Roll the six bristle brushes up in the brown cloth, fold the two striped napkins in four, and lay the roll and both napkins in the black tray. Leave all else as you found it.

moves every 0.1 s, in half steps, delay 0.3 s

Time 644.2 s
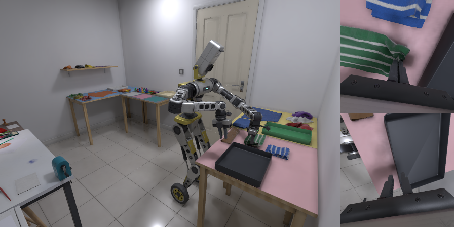C520 R587632489516598486575479438021e508571479 L652660520504600505436506423002e646603589

L480504475
L487502481
L492500489
L500494500
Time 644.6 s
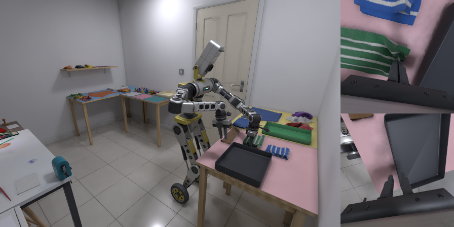C520 R587632489516598486575479438021e508571479 L647661514504600505436507423002e640601583

L507488508499500502500
L512480516498500503500
L516472520
L519468524497500501500
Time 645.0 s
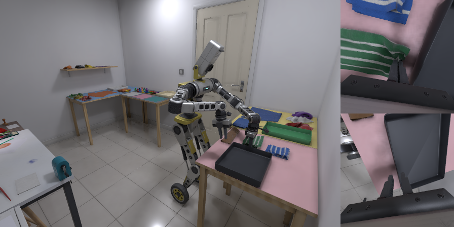C520 R587632489516598486575479438021e508571479 L646660513504600505436506423002e640600582

L519470524496500503500
L519472524498500503500e530496528
L518472521497500505500e528494527
L518472521495500504500e527496529
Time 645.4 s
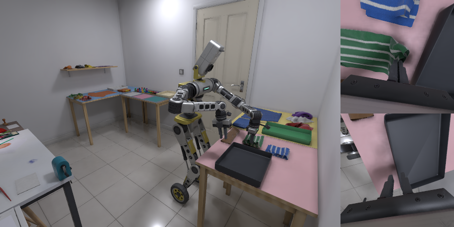C520 R587632489516598486575479438021e508571479 L650654517503600502436504423002e647601589

L518474521495500504500
L518476521495500504500
L517478523495500504500
L515480522495500504500
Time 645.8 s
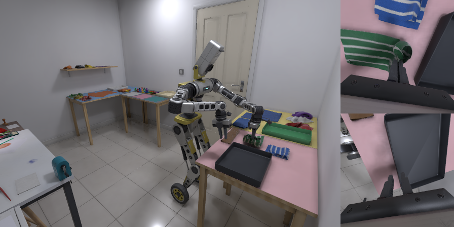C520 R587632489516598486575479438021e508571479 L654648522500600499436499423002e653600595

L514482520494500506500
L514484520494500506500
L516486520493500505500
L514486520493500505500
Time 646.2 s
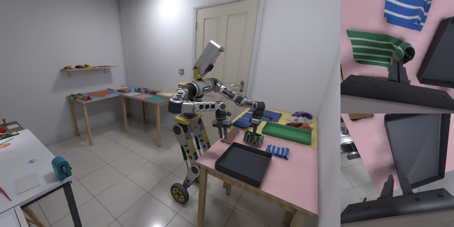C520 R587632489516598486575479438021e508571479 L658643527497600495436494423002e657601601

L513488519494500506500
L508494511495500504500
hold
hold
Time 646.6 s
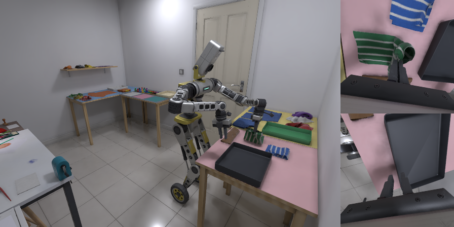C520 R587632489516598486575479438021e508571479 L661640531492599490436488424002e660601608

hold
hold
L505504507498498503500
L511510518494494506500
L512514523493494508500
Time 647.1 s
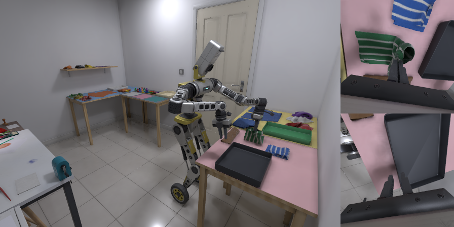C520 R587632489516598486575479438021e508571479 L661639532491599489437486424002e660602609

L512516523494494506500
L514518520494494506500
L513520521493494508500
L515520522493496508500
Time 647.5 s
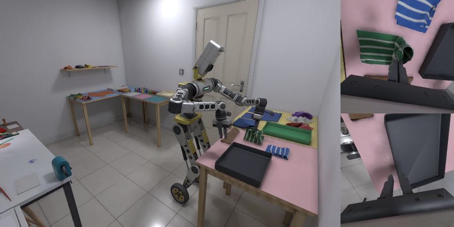C520 R587632489516598486575479438021e508571479 L664642536487598485440480422002e661604615

L515522522493500505500
L515526522493500505500
L515528522493500505500
L513528521494500506500
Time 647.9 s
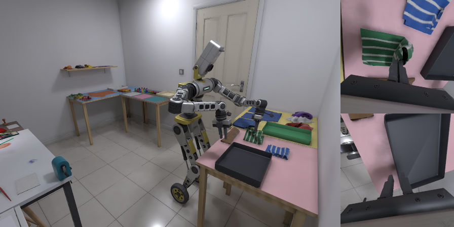C520 R587632489516598486575479438021e508571479 L667646541483596479444473421002e661607622

L514524520494500506500
L515522518493500505500
L513522519493500505500
L511520518494500506500
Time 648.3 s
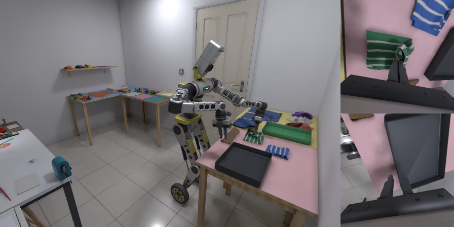C520 R587632489516598486575479438021e508571479 L670652546479594475445467423002e661610629

L512518516494500506500
L511516513494500503500
L509516512494498503500
L508514514495498504500
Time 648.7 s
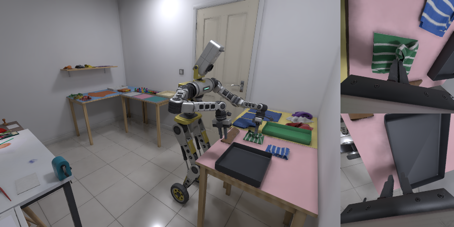C520 R587632489516598486575479438021e508571479 L673657550475592470447461425002e660612633

L509512512495500504500
L508510511
L508508511496500503500
L508506509496500503500
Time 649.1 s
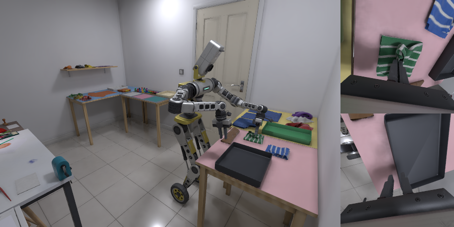C520 R587632489516598486575479438021e508571479 L675660552473590466448457426002e659613637

L507506508496500503500
hold
hold
hold
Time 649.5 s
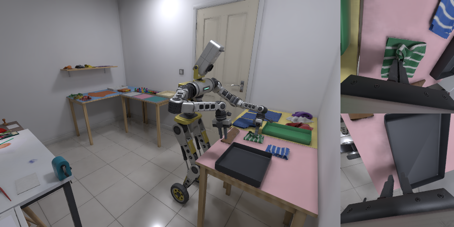C520 R587632489516598486575479438021e508571479 L677661555471589464449454428002e659613638

L500498500503500499510
L502498501506500497515
L501500503507500495500
L501500503507500495509
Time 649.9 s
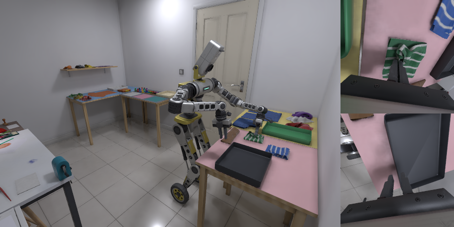C520 R587632489516598486575479438021e508571479 L677662555471588463449453428003e659613639

L503500504507500492500
L503502504508500493500
L507504508513500489500
L508504509518500485500
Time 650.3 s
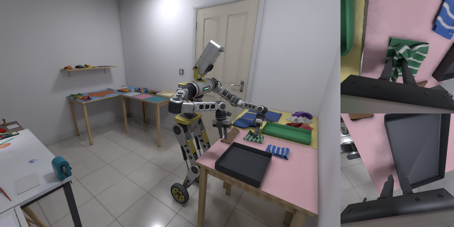C520 R587632489516598486575479438021e508571479 L677662556474591468447459425026e659612638

L510504515520500484500
L514502520520500484500
L516502520513500489500
L516502520507500495500
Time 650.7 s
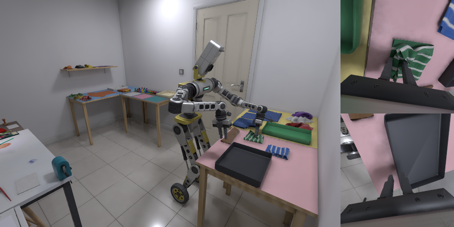C520 R587632489516598486575479438021e508571479 L679662557483596479444473421026e660611636

L517500523504500497500
L516498525504500497500e506488517
L511492522
L506482517
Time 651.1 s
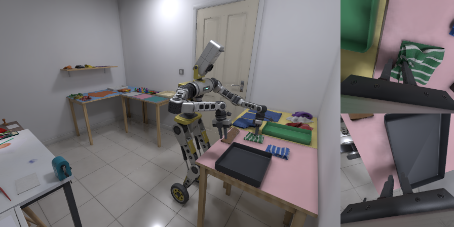C520 R587632489516598486575479438021e508571479 L682663562490599488443484419026e661609637

L504472518
L503464520498502499500
L503460523497508498500
L503460527495514497500
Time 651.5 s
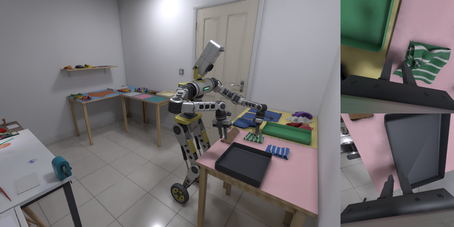C520 R587632489516598486575479438021e508571479 L684660567491599489443486419026e663607641

L501454531492516498500
L501450535490516497500
L501446539491516495500
L499440543493516496500
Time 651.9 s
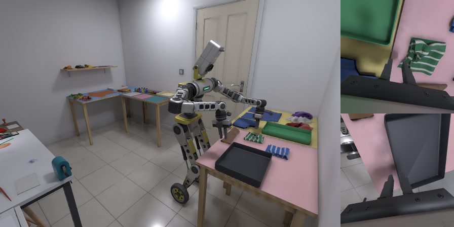C520 R587632489516598486575479438021e508571479 L685651572492599486437484424026e664603648

L499436547492514498500
L499438547492514498500
L498462529497510498500
L500488509
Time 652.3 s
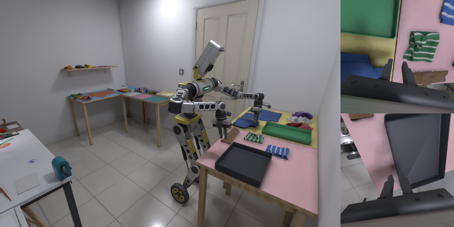C520 R587632489516598486575479438021e508571479 L685638581493598480427482434026e664596660

hold
hold
R517500528502500501508 L497500510496512500506
R533502555503500504514 L495500518492524498511
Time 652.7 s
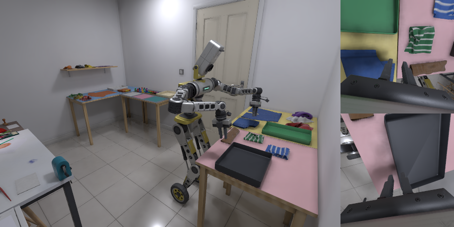C520 R587632489516598486575479438021e508571479 L685631586493597478424481438026e663593664

R539502565503498504500 L494502519490528497500
R537502565503498504507e571502492 L494504519492530498506
R535502564503500504500e572500495 L491506520492530498500
R535504561503500504506 L492506518490528497506
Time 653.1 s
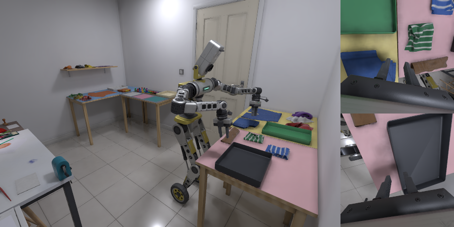C520 R592632496514598487576481438035e518572478 L684631589492597475417480448037e662591669

R534504558503498504500 L490506517492528498500
R534504558504498505506 L490506517492530498505
R534504558 L490508517492530498500
R533506555503500502507 L488508516491530500506
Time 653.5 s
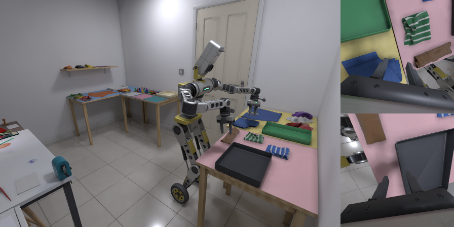C520 R599633510512599489577484438048e534573477 L682633593488595471407479470049e659589675

R531506554503500502500 L487508515491530500500
R530506553503500504505 L486508513490528497507
R529508551503498504500 L486508513489528496500
R529510551503498504505 L486510513489528496506
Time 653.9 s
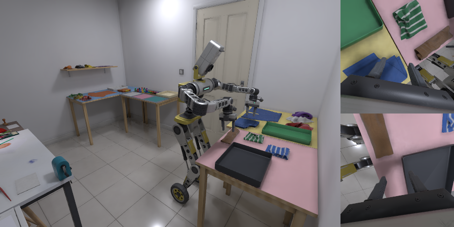C520 R607634523509599492577488438061e549576481 L680634597482593469403479494060e657586679

R529512551503500502500 L487512511489526496500
R528514548503500502506 L485514510487526495507
R526516547504498505500 L484514512486526497500
R526520547504498505505 L484516512486526497507
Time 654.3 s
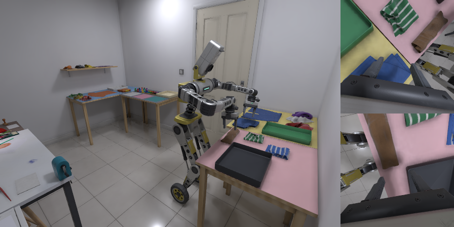C520 R613635534506600494578491438071e562578486 L676636600477591466403482516073e655582683

R526522547 L483518509487526495500
R526522544503500502505 L482518508489528496506
R524524543 L482518508489528496500
R525526542503498504506 L482520508487526495507
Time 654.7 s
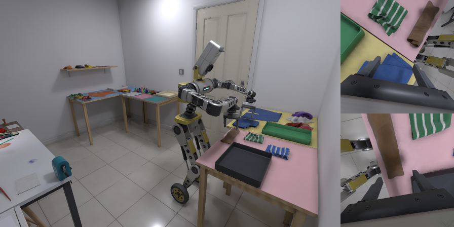C520 R619640545503600496579495439082e572581493 L673640602473588461408488537087e653579686

R525528542503498504500 L480522507486526497500
R521526537503500502500 L483520506488526498500
R512516523502500501500 L491512504493516496500
hold
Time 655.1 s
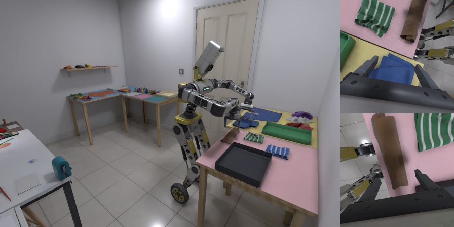C520 R625645554501600498579498439093e579585501 L669644604468585459417496556100e653578687

L498500499500500500500
hold
hold
hold
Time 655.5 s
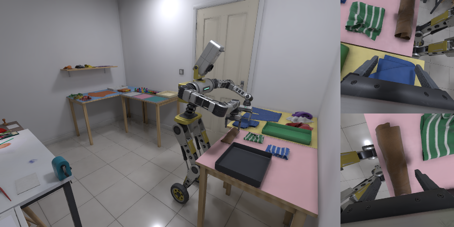C520 R627648559500600499579500439093e581587504 L667646604465584458423500564100e652578687

hold
R501498498
hold
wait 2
R503524502
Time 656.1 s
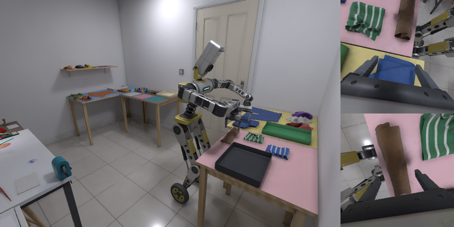C520 R627648558500600499579500439093e581587504 L667646604465584458423500564100e652578687

R504548505
R503554504
R502546501
R501540503
R501536503
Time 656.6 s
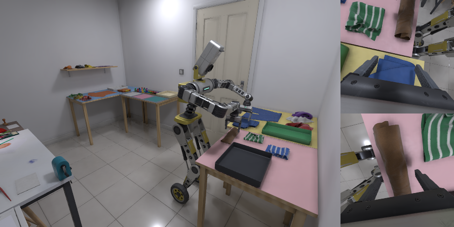C520 R628654559500600499579500439093e581590505 L667646604465584458423500564100e652578687

R500530500
R498526499
R500514500
R500504500
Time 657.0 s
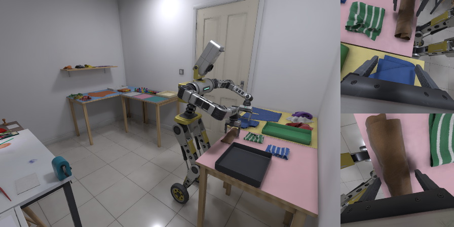C520 R628663559500600499579500439093e581594507 L667646604465584458423500564100e652578687

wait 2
R500500500500500500497
hold
R500500500500500500497
R500500500500500500497
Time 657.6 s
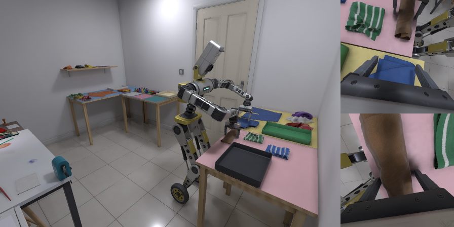C520 R628666559500600499579500439093e580595507 L667646604465584458423500564100e652578687

R500500500500500500497
R500500500500500500497
R500500500500500500497
R500500500500500500497
